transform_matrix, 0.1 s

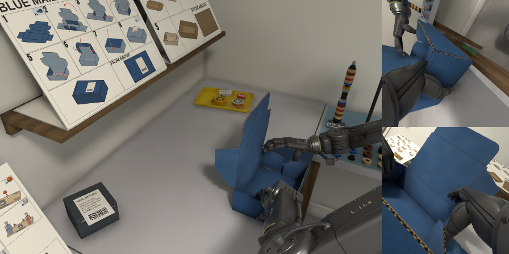R 457 -146 828, 49 31 -81, 75 31 58, 81, tips 12 -19 98, 18 97 99, 4 98 100, -10 99 97, -23 96 80. L 415 74 778, 39 15 -91, -14 99 10, 15, tips 12 -32 104, 17 -57 104, 3 -61 104, -10 -57 102, -23 -64 92. Base. Camera 214 721 1507, 48 -69 -54, -82 -57 0
right matrix: -0.434 0.755 0.492 0.457 0.897 0.311 0.314 -0.146 0.084 0.578 -0.812 0.828; gripper: 0.081; thumb: 0.012 -0.019 0.098; index: 0.018 0.097 0.099; middle: 0.004 0.098 0.100; ring: -0.010 0.099 0.097; little: -0.023 0.096 0.080
left matrix: -0.909 -0.139 0.392 0.415 -0.088 0.985 0.146 0.074 -0.406 0.098 -0.908 0.778; gripper: 0.015; thumb: 0.012 -0.032 0.104; index: 0.017 -0.057 0.104; middle: 0.003 -0.061 0.104; ring: -0.010 -0.057 0.102; little: -0.023 -0.064 0.092
base: 0.000 0.000 0.000

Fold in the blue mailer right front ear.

right matrix: -0.554 0.777 0.298 0.445 0.820 0.446 0.359 -0.116 0.146 0.443 -0.884 0.821; thumb: 0.013 -0.019 0.099; index: 0.018 0.098 0.100; little: -0.024 0.096 0.080
left matrix: -0.908 -0.139 0.396 0.415 -0.085 0.985 0.150 0.075 -0.411 0.102 -0.906 0.772; gripper: 0.000; thumb: 0.014 -0.038 0.102; little: -0.023 -0.063 0.092
